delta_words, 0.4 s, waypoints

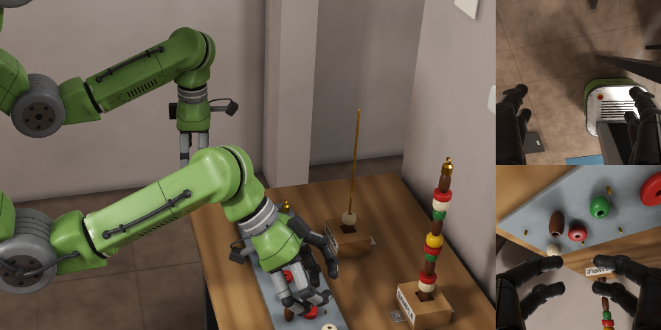R 120 782 850, 63 76 -17, 27 0 96, 34, tips 18 -25 131, 18 25 131, -18 24 130, -18 -25 130. L -108 839 1318, 0 100 0, 3 0 -100, 126, tips 18 74 147, 18 -74 147, -18 -74 147, -18 74 147. Base. Camera 843, 0 54 84, 100 0 0

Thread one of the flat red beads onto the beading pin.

R left 1 down 38 away 1 open 1i500500499m500500500r500501500 L right 0i500500500m500500500 B500500500
